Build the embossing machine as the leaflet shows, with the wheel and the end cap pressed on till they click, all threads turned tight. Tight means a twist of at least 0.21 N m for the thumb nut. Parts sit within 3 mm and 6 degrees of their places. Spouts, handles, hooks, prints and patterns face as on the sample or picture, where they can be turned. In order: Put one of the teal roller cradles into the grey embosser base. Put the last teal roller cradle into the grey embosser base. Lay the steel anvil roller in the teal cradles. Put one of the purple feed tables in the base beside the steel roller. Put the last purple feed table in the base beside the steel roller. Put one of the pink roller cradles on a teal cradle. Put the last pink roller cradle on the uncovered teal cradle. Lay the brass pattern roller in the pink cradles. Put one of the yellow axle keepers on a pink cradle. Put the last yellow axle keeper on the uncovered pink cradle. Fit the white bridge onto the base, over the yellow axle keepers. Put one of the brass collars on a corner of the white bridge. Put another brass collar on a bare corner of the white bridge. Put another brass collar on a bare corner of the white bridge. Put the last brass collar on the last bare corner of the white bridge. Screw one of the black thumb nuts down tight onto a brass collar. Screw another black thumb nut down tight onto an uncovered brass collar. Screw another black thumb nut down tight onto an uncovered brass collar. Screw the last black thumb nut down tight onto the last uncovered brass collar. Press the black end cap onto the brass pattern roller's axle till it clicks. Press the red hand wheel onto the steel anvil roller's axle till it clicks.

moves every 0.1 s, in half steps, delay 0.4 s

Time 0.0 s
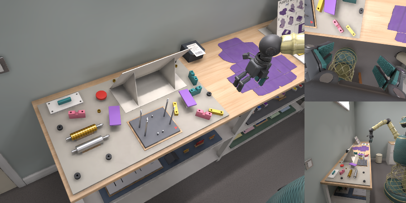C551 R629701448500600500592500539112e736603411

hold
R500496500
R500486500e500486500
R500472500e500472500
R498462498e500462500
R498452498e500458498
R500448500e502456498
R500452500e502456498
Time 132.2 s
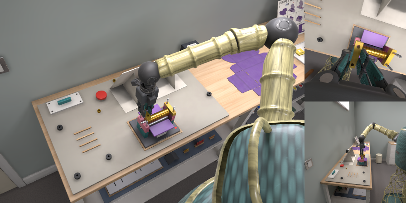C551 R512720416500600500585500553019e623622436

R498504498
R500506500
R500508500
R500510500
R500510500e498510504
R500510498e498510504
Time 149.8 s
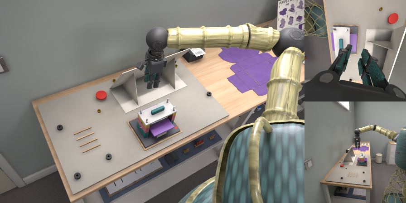C551 R515697442499600500471500596030e635629436

R431506584502524500500e416500509
R431510584504524502500e414502507
R433526582504528502500e414512507
R438544575502530502500e414524509
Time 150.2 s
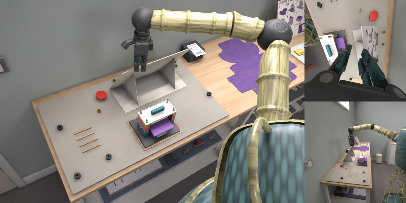C551 R500691460500600499491501600030e618625439

R445568567502528500500e424536508
R454584556504528500500
R465598543504528502500
R475604532502526502500e457552510
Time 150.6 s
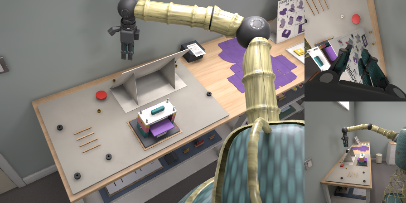C551 R485694478500600499510501599030e599626441

R482608526502524500500e463556509
R482610526502524500500e460558507
R480610526502524502500
R482608522502522502500
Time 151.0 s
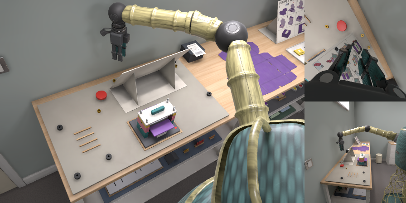C551 R475710491500600499532500595030e583634442

R484596519502520500500
R485584517502518500500e464554499
R491568513502514502500
R497556508502508502500
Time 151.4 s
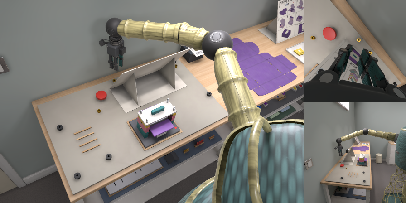C551 R470733497500600499549500587030e574646443

R498536504502504500500
R500522498
R500510498
hold
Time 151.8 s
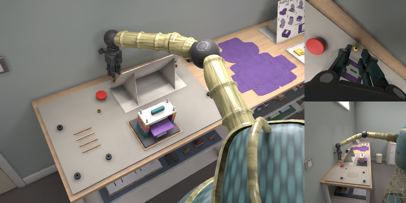C551 R467752501500600500560500580030e566657443

hold
hold
hold
R498506498
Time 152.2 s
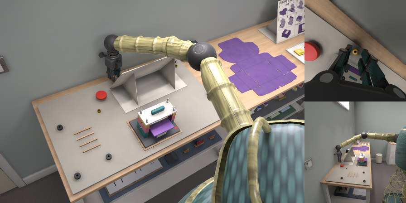C551 R467758502500600500561500579030e564660443

R500516498
R500526498
R498530500498500502500
R498524498
R500516498500500500500e502514500
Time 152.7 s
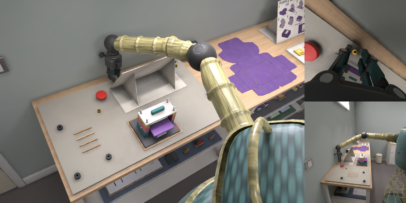C551 R467758502500600500561500579030e564660443

R500506498e502512502
R500502500e500504500
R500500500
hold
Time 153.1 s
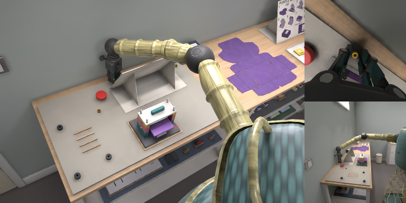C551 R467764502499600499561501579030e563664443

hold
R500498498500500500470
hold
hold
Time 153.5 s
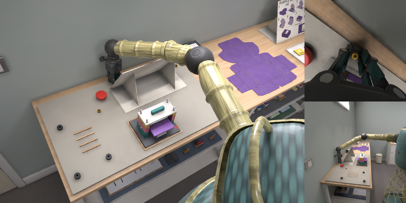C551 R467765502500600500561501579030e563665443

R500500500
hold
hold
R500490498
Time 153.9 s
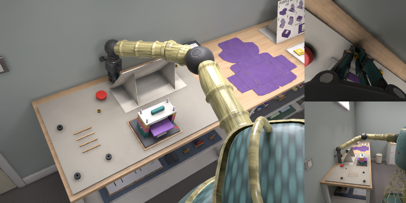C551 R467765502499600500561501579013e563665443

R502476498
R505456494500498500500
R511438489500494500500
R517418485500492500500e537452507
R518402480500490500500e545448506
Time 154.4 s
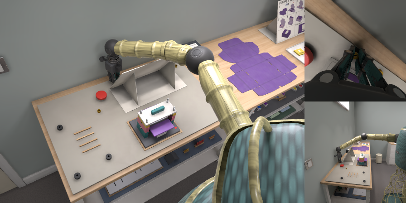C551 R467764502500600500561501579013e563664443

R520398478498488498500e544442500
R520396480498488498500e540444499
R520396480500488498500e540446497
R520396480500488500500e540444495
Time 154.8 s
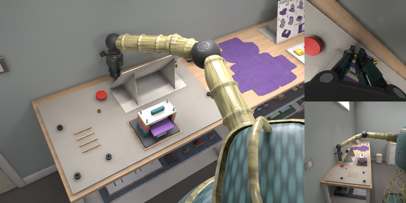C551 R469752500499600500558500581013e569656444

R520396480498488500500e538448493
R520396478498488498500e537452491
R522398474498488498500e537454491
R528400472500486498500e543456490
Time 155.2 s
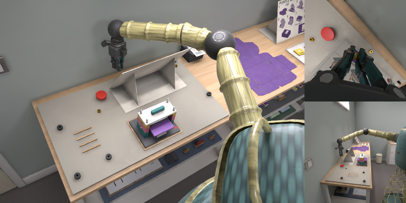C551 R473729496500600500551500586013e579643444

R539410463500486500500
R552422452498486500500
R563440441498486498500
R571460434498486498500e588484491
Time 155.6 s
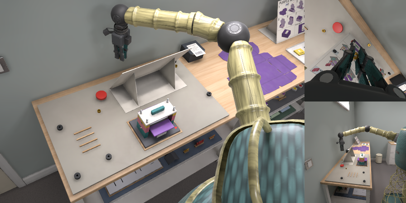C551 R478707491500600500543500590013e588632442

R575478432498486498500e594498492
R578492429498486498500e594504490
R578498427498488500500e591508488
R578500425498488500500e591512486
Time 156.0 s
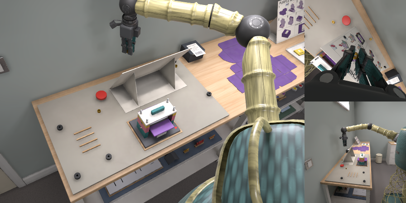C551 R489690481499600501533499594013e602623439

R578502427498488498500e587516485
R578508427498488498500e585522483
R576522429498488498500e583530483
R573536434498486498500e577538484
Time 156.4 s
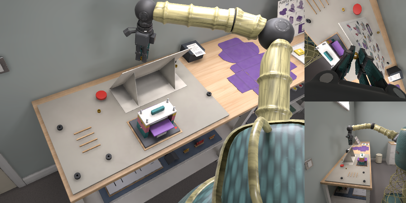C551 R506687466499600501523499597013e623624437

R567554438498486498500e567546486
R560568445498486498500
R550578452498488498500
R543582458500488500500
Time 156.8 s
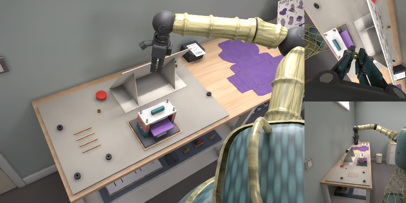C551 R523689450499600501514499599013e643628433

R537574465500490500500
R532564471500492500500
R522552478500494500500
R515542485500496500500
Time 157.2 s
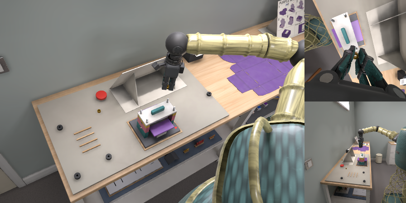C551 R536704438500600500504500600013e656638430

R507528491
R502518496e498514502
R500508498
hold
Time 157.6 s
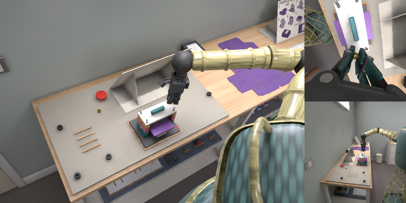C551 R544718432500600501498499600013e663645428

hold
hold
hold
hold
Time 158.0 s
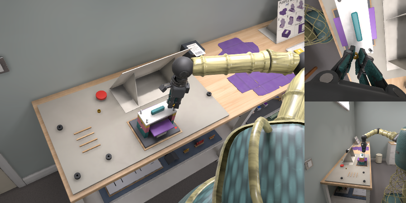C551 R545723431500600501497499600013e664648428

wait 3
R500500500
R504502498
R506502498
R508502497500498500500
R508504497
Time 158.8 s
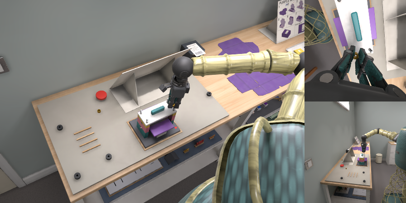C551 R545723431500600501497499600013e664648428

R506506498
R502506498
R500508498
R500510498
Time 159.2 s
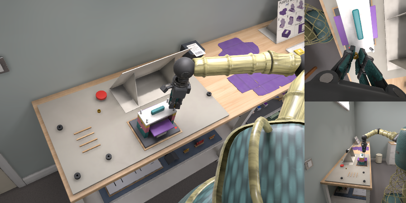C551 R546723431500600500496500600013e665649428

R500510498
R500510498
R500510500
R500510500
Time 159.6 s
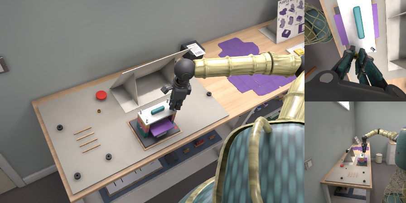C551 R547725430500600500496500600013e666649427

R500510498
R498508498
R498508500
R498512500
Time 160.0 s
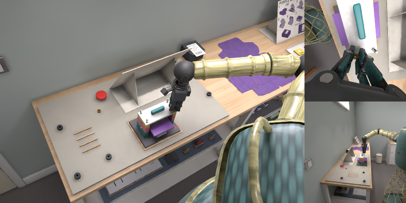C551 R547728430500600500496500600013e666650428

R498508500
R500504498
hold
hold
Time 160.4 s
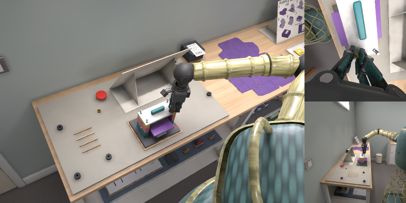C551 R547730430500600500496500600013e665650428

hold
R500500498500500498510
hold
hold
hold
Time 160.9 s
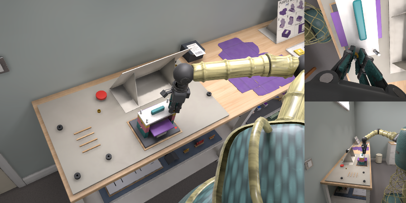C551 R547731430500600500496500600013e665650428

R500494500
R498486500
R496468502500502500507
R491446509500504500500
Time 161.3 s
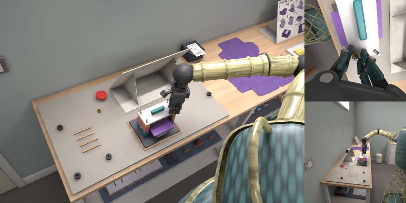C551 R547731430500600500496500600023e665650428

R484428519500508500500
R475418532500512500500e480474506
R467414543500514500500
R462412549500516500500
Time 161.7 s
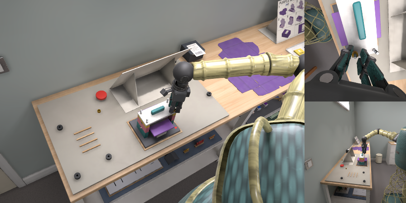C551 R547728431500600500497500600023e665649428

R458418554500518500500
R453430562500518500500
R448444571500518500500
R442460579500518500500e433470520
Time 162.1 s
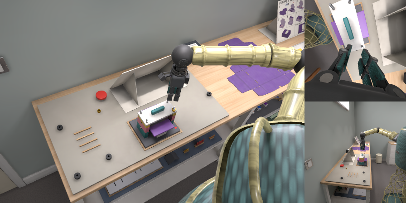C551 R542710437500600500505500600030e661643429

R441478583502518500500
R439492587502516500500
R439498587502516500500e421480519
R437500585502516500500e419490519
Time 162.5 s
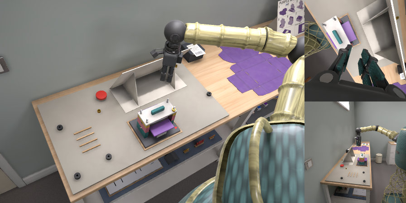C551 R532695451500600499519501598030e650633431

R437506585502516500500e415496519
R439512585502518502500e417498517
R443526583504518502500e415506517
R446542579504518500500e419516515
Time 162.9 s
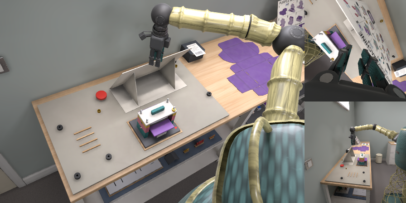C551 R519691470500600499531501595030e633628436

R451562568502520500500e425528514
R459580558502520500500e435536513
R470594547504518502500e447542514
R477600536504516502500e459546513
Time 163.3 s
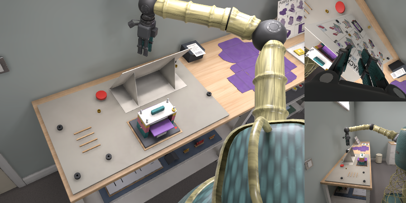C551 R505694489500600499543501590030e614627440

R480604528502516500500e461550511
R482606526502516500500e463550509
R482606526502516500500e458550507
R484604525502516502500e458552507
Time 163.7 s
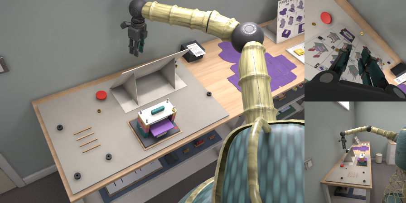C551 R496710503500600499556501583030e599635443

R484596523502516502500e462554505
R488586521502514500500e464552503
R489572515502510500500
R493558509502506500500
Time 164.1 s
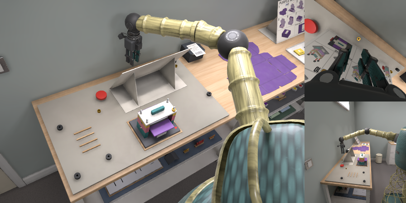C551 R491732509500600499566500575030e589645445

R498542504502504500500
R500528500
R500514500
hold
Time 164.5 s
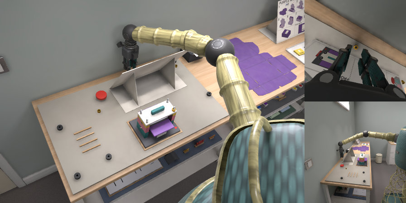C551 R488751514500600499573500568030e580656446

hold
hold
hold
hold
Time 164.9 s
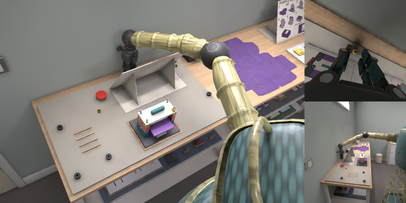C551 R488757515500600500574500567030e578660446

R500508498
R500516498
R500526500
R500530500
R500524498
R500514498500500502500e504514502
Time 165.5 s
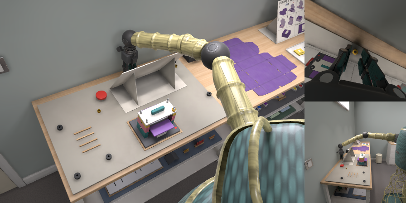C551 R488758515500600500574500567030e578660446

R500506498
hold
hold
R498500498500500500470
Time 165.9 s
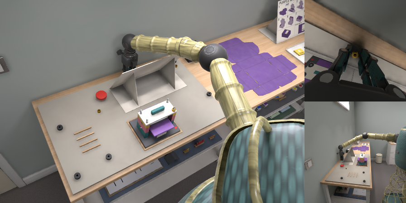C551 R488764515500600500574500567030e576663446

hold
hold
hold
R500498500
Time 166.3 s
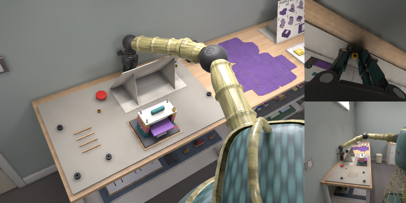C551 R488765515499600500574501567030e577664446

R500490498
R496478494500498500500
R484468479500494500500
R473462462500488498500
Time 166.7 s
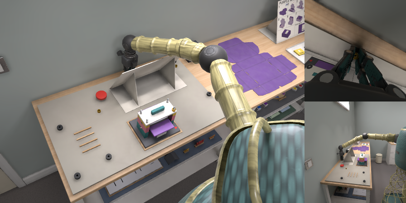C551 R488765515499600500574501567012e577664446

R458454447500484498500e494470497
R449448436500480500500e494468497
R444444430500478500500e492466495
R444444428498478500500
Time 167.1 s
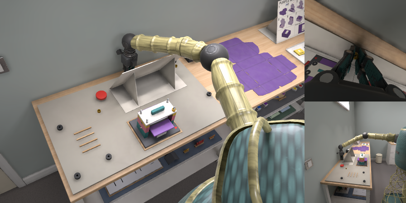C551 R486762513499600500573501568012e578662446

R442444429498478500500
R442446429498478500500
R442444429500478500500e473470490
R444444428500478500500e473474490
